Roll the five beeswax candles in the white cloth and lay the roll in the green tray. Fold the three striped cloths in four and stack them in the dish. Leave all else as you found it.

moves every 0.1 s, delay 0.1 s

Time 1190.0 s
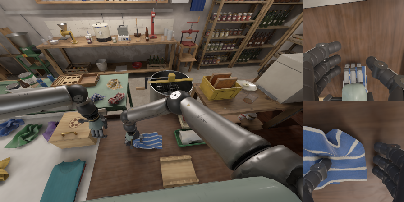C547 R469688327499600500401499488067t500455645i523540647m500540646r477539647e531575320 L426646326500600500506500600040t500530645i523472647m500472647r477472647e375549281

Rt500506500
hold
Rt500505500
hold
Rt500504500
R501500499t500502500i500499500m500499500
R502497499t500505500i500497500m500497500r500497500 Le502496502
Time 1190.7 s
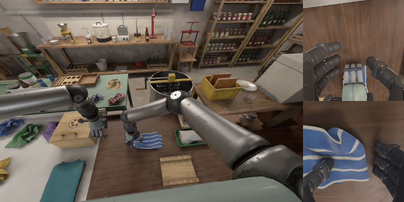C547 R469688327499600500401499488063t500459645i523540647m500540646r477539647e531575320 L426646326500600500506500600040t500530645i523472647m500472647r477472647e375549281

R503493499500499500500t500508499i500495499m500495500r500495500 L502500500
R504487499500498500500t500500501i500499500m500499500r500499500 L504500500e505496505
R507484500500496500500t500502500i500498500m500498500r500498500 L505501500e507495507
R511484502500492500500t500503500i500495500m500495500r500496500 L507503501500499501500
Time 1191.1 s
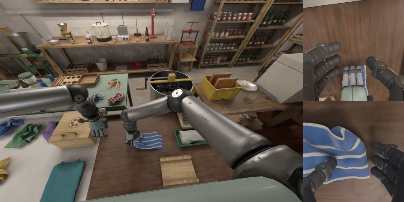C547 R470684326499600500401499486056t500463645i523537647m500537646r477536647e534571322 L427647326500600500505500600040t500530645i523472647m500472647r477472647e377546283

R515486504500488500500t500505500i500495500m500495500r500495500 L509506502
R518490505500485500500i500495500m500495500r500495500 L510507502500498500500
R519493505500483500500t500502500i500499500m500499500r500499500 L512507502
R520494505500483500500t500506499i500497500m500497500r500497500 L512507502500498500500
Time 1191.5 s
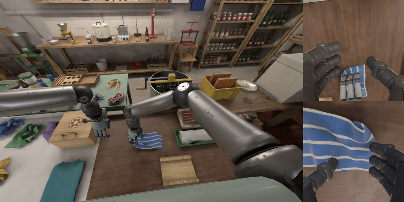C547 R476679328499600500406499466048t500467645i523532647m500532647r477532647e540565325 L430650328500600500503500600040t500530645i523472647m500472647r477472647e380548286

R520494505499483500500t500501500i500499500m500499500r500499500 L512507502
R520494506499483500500t500504500i500497500m500498500r500497500 L512508502500498500500
R521494506500483500500t500498500i500499500r500499500 L512508502
R520494506500483500500e512486503 L512507502500498500500
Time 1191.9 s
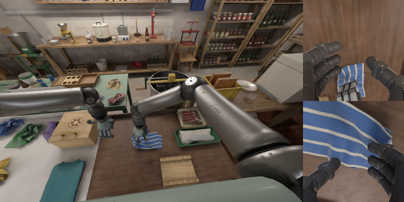C547 R485676331499600499418499443044t500470645i523530647m500531647r477530647e547560327 L435653329500600499500501600040t500530645i523472647m500472647r477472647e383550290

R520494506499483500500t500498500r500501500e510487503 L511507501
R519494506499483500500e511488502 L511507501499498500500
R520495505500483500500t500504500i500496500m500497500r500496500 L512508502
R518496505500484501500i500495500m500495500r500495500 L513508502500498500500
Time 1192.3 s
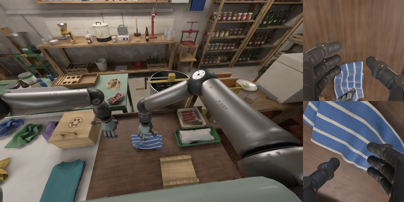C547 R493674334499600499436499424045t500468645i523530647m500530647r477530647e552555328 L440657331500600498498502600040t500530645i523472647m500472647r477472647e387553294

R517498505499484500500t500504500 L513509502500498500500
R513500505499483500500i500499500m500499500r500499500 L515510503500498500500
R512502504500483500500t500507498i500497499m500497499r500497499 L516512502500498500500
R511503504500483500500t500499500i500499500m500500501r500499500 L517512502500498500500
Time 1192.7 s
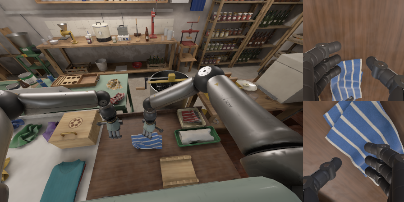C547 R499674337499600498457498410037t500472645i523526647m500526646r477526647e555552328 L446662332500600498495502600040t500530645i523472647m500472647r477472647e392557298

R511503504499483500500t500503500i500497500m500498500r500498500e514515500 L517511502500498500500
R511503504499483500500t500499501i500501500m500500501r500500501e515516500 L517512502500498500500
R512504504500483500500i500501500 L517512502499498500500
R511503504500483500500r500501500 L517512501499498500500
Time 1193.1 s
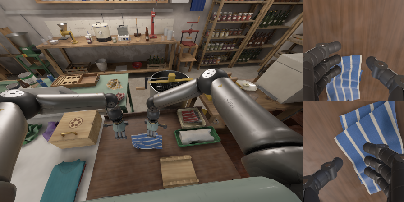C547 R504676339500600497482497402034t500474644i523524646m500525647r477525647e560555328 L453667333500600497492503600040t500530645i523472647m500472647r477472647e399561302

R510502504499484500500e507504499 L515511502500498500500
R509502503499486500500e509508499 L514510501500498500500
R507502502500489500500 L511507501
R505501502500492500500 L508505500500499500500
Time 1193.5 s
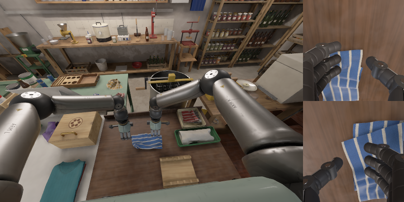C547 R508677341500600496505496400035t500473645i523525646m500525647r477525647e562556328 L459672334500600496489504599040t500530645i523472647m500472647r477472647e405564304

R503500501500495500500 L505503500
hold
R500499498500499500500
hold
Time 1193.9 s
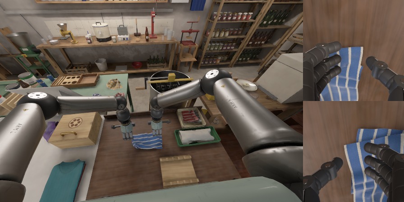C547 R509677342501600496511496401035t500473645i523525646m500525647r477525647e562556328 L461674335500600496488504599040t500530645i523472647m500472647r477472647e406565305

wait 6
R500499499
hold
hold
R500500499t500499500 L501500499
R500501499 L502502499
R500502499 L503504499
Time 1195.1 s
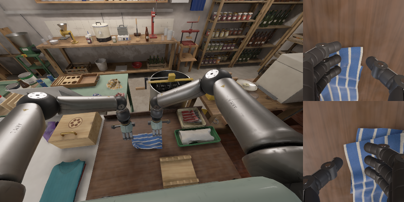C547 R508677342501600496512496401035t500473645i523525646m500525647r477525647e562556328 L461674335500600496488504599040t500530645i523472647m500472647r477472647e406566305

R500503499 L503505499
R500503498 L504506499
R499504498e500508499 L504506499
R499504499e501512499 L504507499
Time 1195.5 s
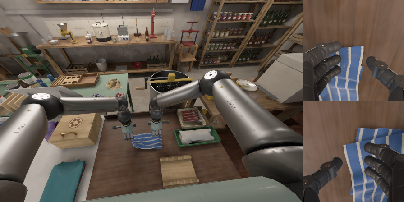C547 R508679341501600496512496401036t500473645i523525646m500525647r477525647e562558328 L462677335500600496488504599040t500530645i523472647m500472647r477472647e408567305

R500504499e501511499 L505507499
R500504498e500508499 L505507500
R500503498501500500500 L504507500
R500504498 L504507499
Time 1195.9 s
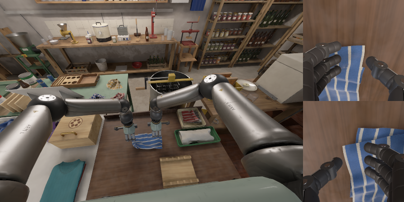C547 R508681341500600496512496401036t500473645i523525646m500525647r477525647e562562328 L464680335500600496488504599040t500530645i523472647m500472647r477472647e410570306

R499505498 L504507499
R500506499 L503508499
R500506500 L502508499
R500506499 L501507499
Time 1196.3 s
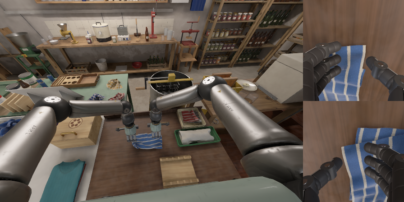C547 R508684341501600497512497401036t500473645i523525646m500525647r477525647e561564327 L465684335500600496488504599040t500530645i523472647m500472647r477472647e413572306

R500505498e502510498 L500506499
R501504499e503511498 L500505498
R501503499e502509498 L500503499
R500501499
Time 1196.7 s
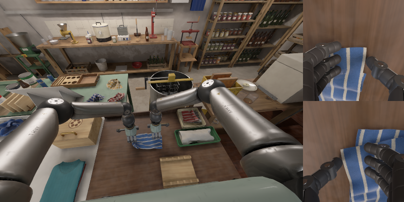C547 R508686341501600497512497401036t500473645i523525646m500525647r477525647e563567327 L465687335500600496488504599040t500530645i523472647m500472647r477472647e413574306

hold
hold
hold
R500500499 L501500499
R500501499 L501501499
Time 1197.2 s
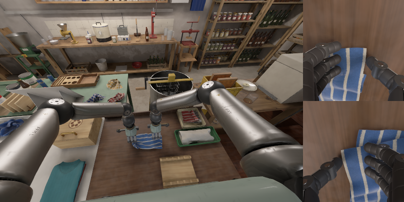C547 R508687341501600497512497401036t500473645i523525646m500525647r477525647e563568327 L465687335500600496488504599040t500530645i523472647m500472647r477472647e413574306

R500502499 L500502499
R500502499 L500502499
R501503499 L500502498
R501503499m500500499 L500503498500500499500
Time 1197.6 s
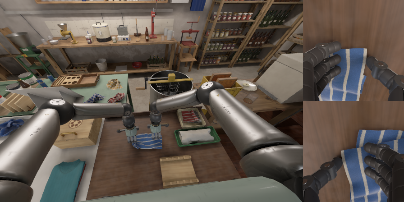C547 R507688341501600496512496401036t500473645i523525646m500525647r477525646e562569327 L465688336500600496488504599040t500530645i523472647m500472647r477472647e414575306

hold
Ri500501500
R501503499m500501500r500501500
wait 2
Ri500501501
hold
Rt500499501m500500501r500500501
hold
R501503498m500501500r500501500 Lt500499500i500501500m500501500r500501500
R501503497t500503500i500498500m500499500r500498500 L501502497t500495499i500503499m500503499r500503499
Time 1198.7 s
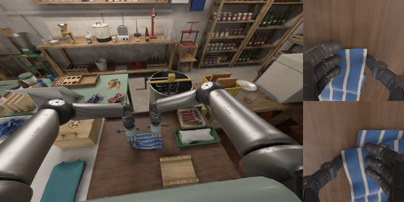C547 R507688342500600497512497401036t500473645i523526647m500526647r477526647e562569327 L465688336501600497488503599040t500529645i523472647m500472647r477472647e413575306

Rt500507498i500496499m500497499r500496499 L501502496t500491498i500505499m500505499r500505499
R501503496t500512497i500494499m500494499r500494499 Lt500487496i500507498m500507498r500507498
R501502496t500510497m500495499r500495499 L500502496t500488497i500506499m500506499r500506499
R501502497t500510497i500494499m500494499r500494499 L500502496500500500500t500490498i500505499m500506499r500506499
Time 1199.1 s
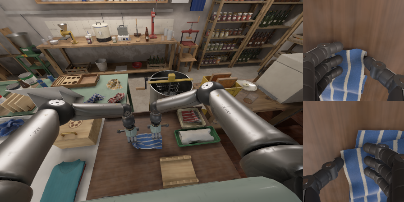C547 R507688341500600496512496401026t500479643i523522646m500522646r477522646e562569327 L466689335501600497488504599027t500522643i523477645m500476645r477477645e413575306

R501502497t500508498i500494499m500495499r500495499 L500501497i500504500m500505500r500505500
Rm500495499r500495499 L500502497t500495499i500504500m500505500r500505500
R501502498501500500500t500505499i500495500m500496500r500496500 L499502497t500496499i500504500m500505500r500504500
R501502498t500504499i500496500m500496500r500496500 L499502497t500496500i500504500r500504500
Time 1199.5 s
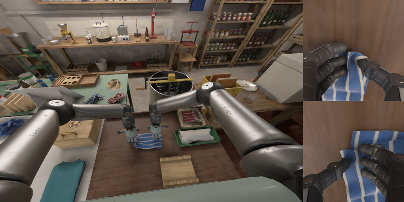C547 R508688340501600497512496401013t500487641i523516645m500517645r477517645e563569327 L466689334501600496488504599015t500514641i523482645m500482644r477483645e413575306

R501502497t500504499i500496500r500496500 Lt500496500i500504500m500504501
R501503498i500497500m500497500 L500502498r500503500
R501503498t500503500i500497500m500497500r500497500 L500502497t500496499i500504499m500504500r500504499
Rt500501500 L500503497501500501500t500497500r500503500
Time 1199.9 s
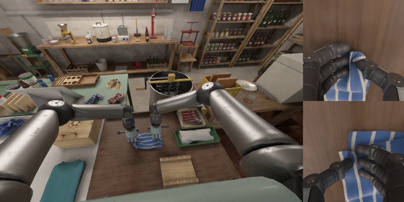C547 R508689339501600497512497401006t500491640i523513644m500514644r477513644e563569327 L466689334501600496488504599008t500511641i523486645m500485645r477486645e412576306

Rt500499502i500499501m500499501r500499501 Lt500499500i500502500m500502500
Rt500498502i500501501m500500501r500501501 L499502499t500501501i500500501m500501501r500500501
Rt500496502m500501501 Lt500503502i500499501m500500502
Rt500496502i500502501m500501501r500502501 Lt500504502m500499502r500499501
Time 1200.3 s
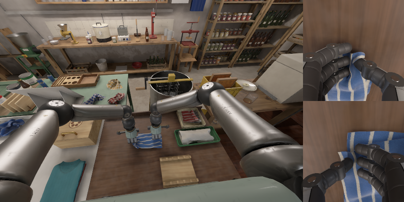C547 R508688339500600497512497401005t500490642i523511645m500513645r477512645e563569327 L466689333501600497488503599005t500510641i523488645m500487644r477488645e412576306

Lt500504502i500499501
Rt500496502m500502501 Lt500504502r500498501
Rt500495502i500502501 Li500498501
Rr500502501 Lm500498501
Lt500499500i500501500m500500501r500500501
Rt500495502i500503501 L499502499t500495498i500503499m500502500r500502500
Rm500502501 L499501499t500491496i500506498m500504499r500504499
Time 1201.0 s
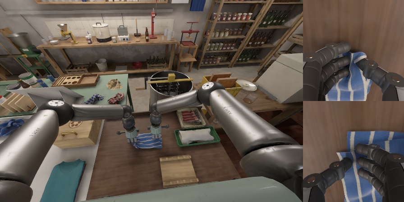C547 R508688339500600497512497401007t500489642i523512645m500513645r477513645e563569327 L466689333501600497488503599007t500512643i523487646m500487645r477488645e412576306

R501503499 Lm500505499r500504499
Li500504499r500504499
Rr500502501 Lt500495499
R501503499
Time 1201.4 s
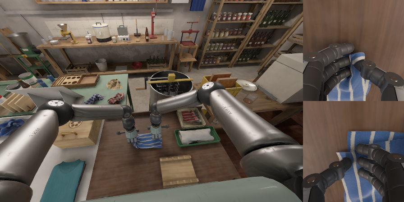C547 R508688339500600497512497401008t500488642i523513645m500514645r477513645e563569327 L466689333500600497488503599002t500508641i523492644m500489645r477492645e412576306

Li500501500m500504500r500502500
Lt500495498i500502500m500505500
Rm500502501 L500502499t500494498r500502500
Ri500502501 Lm500506499r500503499
Li500501500
Lt500493497i500501500
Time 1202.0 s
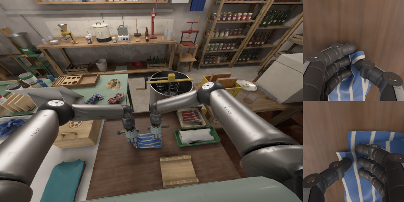C547 R508688339500600497512497401009t500488643i523513645m500514645r477513645e563569327 L466689333500600497488503599001t500508642i523494644m500489645r477493645e412575306

hold
Li500501500
Lm500507499
hold
R500500500
R500500499
R501502498 Lr500502500
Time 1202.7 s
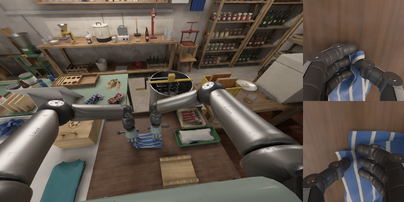C547 R508688339501600497512497401012t500486644i523514646m500515646r477514646e563569327 L466689333500600497488503599001t500508643i523495644m500489645r477494644e412575306

R501501497t500498501r500501501
R501500497499500500500
R501499497 Li500501500
R501498497499500500500 Lr500502499
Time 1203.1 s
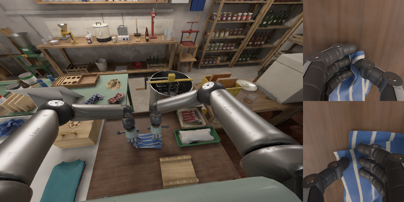C547 R508688339500600496512496401014t500484644i523514646m500515646r477515646e563569327 L466689333500600497488503599001t500508643i523495644m500489645r477494645e412575306

R501496497
R500495497499500500500
R500496498t500497500i500502500m500502500r500502500
R500496499t500492501i500507501m500507501r500507500
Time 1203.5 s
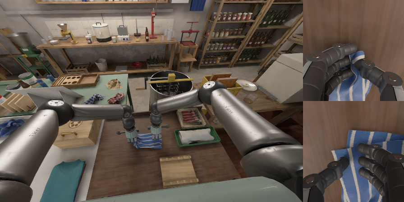C547 R508686338501600495512495401015t500484645i523515646m500516646r477515647e564568327 L466689333500600497488503599001t500508643i523496644m500489646r477495645e412575306

Rt500489500i500511500m500511500r500511500
R500499500t500489500i500511500m500510500r500510500
R500501501r500507500
R499503501499500500500t500496500
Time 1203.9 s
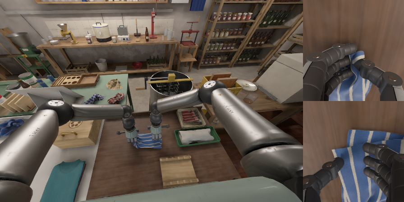C547 R508686338501600495512495401036t500473645i523526646m500526646r477525647e564568327 L466689333500600497488503599001t500508643i523496644m500489646r477495645e412575306

R500503500 Lt500492497
R500502499500500500500
R500502499
R500502499
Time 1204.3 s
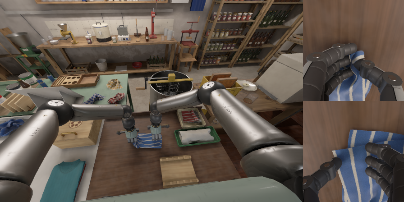C547 R508687338501600494512494401038t500472645i523527646m500527646r477527647e563569327 L466689333500600497488503599001t500507643i523496644m500489646r477495645e412575306

Lm500508498
hold
hold
hold
Rt500499500
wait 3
R500501499
R500503499
Rt500499501
R501503498
Rt500498501
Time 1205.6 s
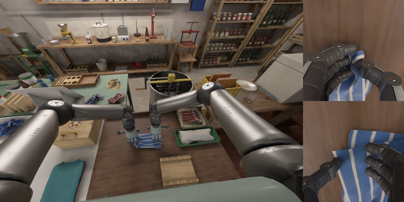C547 R508688339501600495512495401038t500472644i523527646m500527646r477527647e563569327 L466689333500600497488503599001t500507643i523496644m500488646r477495645e412575306

hold
Rt500498501
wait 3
Rt500497501
hold
hold
Rt500500501i500498500m500498500r500498500
R501503498t500503500
R501503497t500508498i500496499m500496499r500495499
R501503496t500513497i500494499m500494499r500493499
R501503496t500513497i500494499m500494499
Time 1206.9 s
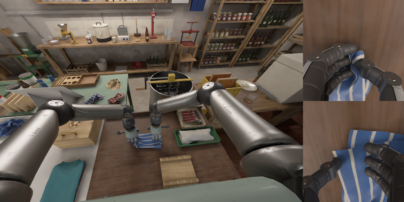C547 R508688338500600495512495401032t500475644i523525646m500525646r477524646e563569327 L466689333500600497488503599001t500507643i523496644m500488646r477495645e412575306

R501502496i500495499m500494499r500494499
R501502497t500507498i500495499m500494499r500494499
R501502498t500505499i500495499r500495499
R501502498t500505499i500495500m500495500r500495499
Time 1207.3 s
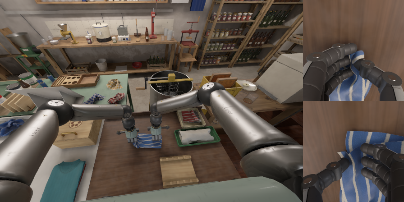C547 R508688337500600494512494401015t500486641i523519645m500518645r477518645e563570327 L466689333500600497488503599001t500507643i523496644m500489646r477495645e412575306

R501503498
R501503498t500504500i500496500m500496500r500497500
R501502498r500497500
R501503498t500503500i500497500m500497500r500497500
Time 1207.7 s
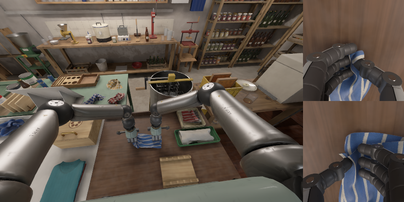C547 R508689336501600494512494401008t500489641i523515645m500515645r477514644e563570327 L466689333500600497488503599001t500507643i523496644m500489646r477495645e412575306

R501503498500500500500t500503499i500497500m500497500r500497500
R501503497t500502500
Rt500501500
Rt500500501i500500501m500499501r500500501
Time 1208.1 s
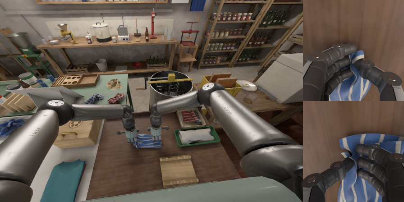C547 R508689336501600494512494401004t500491641i523512644m500512645r477511644e564570327 L466689333500600497488503599001t500507643i523496644m500489646r477495645e412575306

Rt500498501i500501501m500500501r500501501
Rt500497502m500501501
R501503499i500502501r500502501
Rt500496502
R500500500t500498502r500501501
R501500499i500501501
R501500499t500501500i500499500m500499500r500499500
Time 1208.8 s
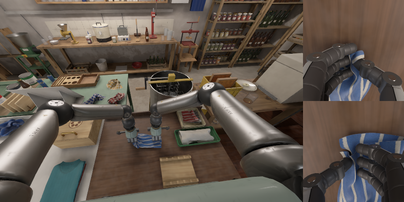C547 R508688335501600494512494401007t500489643i523513645m500513646r477512645e564570327 L466689333500600497488503599001t500507643i523496644m500488646r477495645e412575306

R501499499t500506498i500496499m500496499r500496499
Rt500508497i500495499m500495499r500495499
Rm500495499
Rt500506497i500496499r500497499
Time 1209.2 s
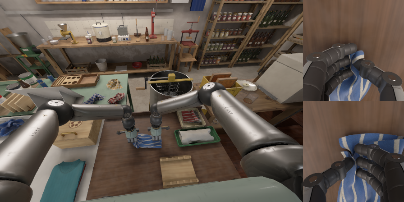C547 R508688335501600494512494401002t500492642i523509645m500511646r477508645e564569327 L466689333500600497488503599001t500507643i523496644m500488646r477495645e412575306

Rt500506498m500495499
Rr500497499
hold
Rm500494498
Rt500506497i500497499
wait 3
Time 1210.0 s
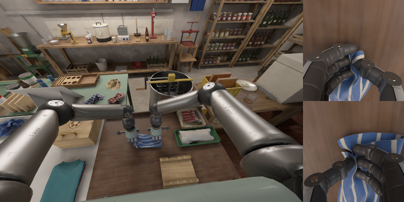C547 R508688335501600494512494401002t500493642i523508644m500512646r477507644e564569327 L466689333500600497488503599001t500507643i523496644m500488646r477495645e412575306

Ri500498500
hold
R500499499 L499502499
R500498499 L499501499
R501496499t500507497i500498499r500497500 L499499498
R501494499m500493498 L499496497
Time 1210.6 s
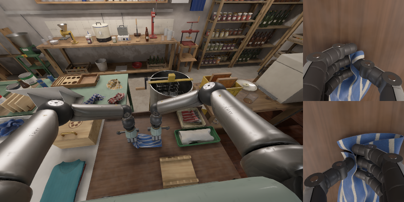C547 R508687335501600494512494401001t500493642i523507645m500512646r477507644e564569326 L466688332500600497488503599001t500507643i523496644m500488646r477495645e412575305

R501493498 L499493497i500501500r500502500
R501491497i500499500 L499491497
R501490498501500500500 L499490497
R501490498i500498500r500498499 L499490497t500492496m500509497r500502499
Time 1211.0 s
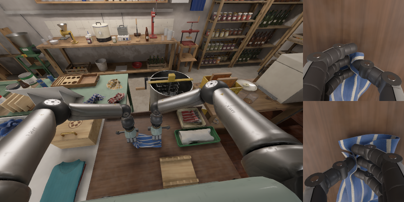C547 R508684335501600495512495401001t500493642i523506644m500512646r477506645e566567327 L465685331500600497488503599001t500506643i523496644m500488647r477496645e410573305

R501491498t500507497 L499490498
R501491498 L499490497
R501490498 L499490497
R501490498501500500500m500492497r500498499 L499490497
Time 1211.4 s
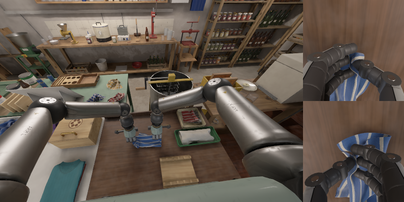C547 R509680334500600495512495401001t500493642i523505644m500512646r477505645e567564327 L465681331500600497488503599001t500506643i523497644m500488647r477497644e408571305

R501491497 L499489497
R501491498 L499490497
R501491498 L499491497499499500500
R501490498 L499490497
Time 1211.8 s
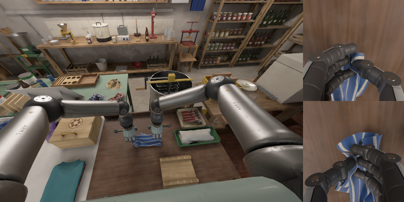C547 R509676334501600496512496401001t500493642i523505644m500512646r477505645e569562327 L464677330500600497488503599001t500506643i523497644m500488647r477497644e407569305

R501491498 L499490497500500500500
R501492498501500500500 L499491497
R501493498 L499493497
R501494499 L499495497
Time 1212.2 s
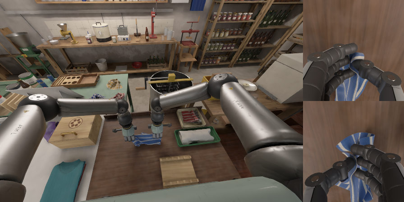C547 R509672333500600497512497401001t500493642i523505644m500512646r477506645e570559327 L464673329501600497488503599001t500506643i523497644m500488647r477497644e405567304

R501496499 L500496498
L500498499
hold
hold
hold
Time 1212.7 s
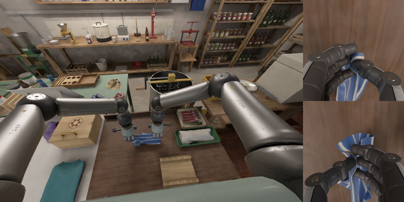C547 R509672333500600497512497401001t500493642i523505644m500512646r477506645e570559327 L464672329501600497488503599001t500506643i523497644m500488647r477497644e405566304

hold
Rm500492498
Rt500501500i500503501m500496499r500502501
Rt500494502i500508502m500501500r500507502
Rt500490502i500510502m500503500r500509502
Rt500490502r500508501
Rm500503500r500505500
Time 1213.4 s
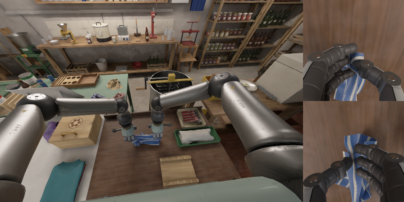C547 R510672333501600497512497401010t500486644i523513646m500514647r477513647e570559327 L464672329500600497488503599001t500506643i523497644m500488647r477497644e405566304

Rt500497501r500502500
Rt500499500
Rt500498500i500503500m500503500r500502500
Rt500496500i500504500m500504500r500504500
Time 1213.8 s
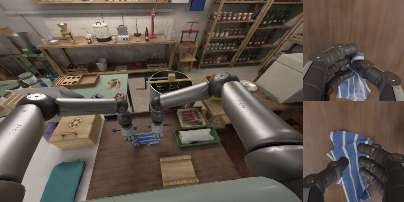C547 R510672333501600497512497401015t500483645i523515647m500516647r477516647e570559327 L464672329501600497488503599001t500506643i523497644m500488647r477497644e405566304

Ri500504500
hold
Rr500501500
hold
Rt500498500i500502500m500502500r500502500 L500499499
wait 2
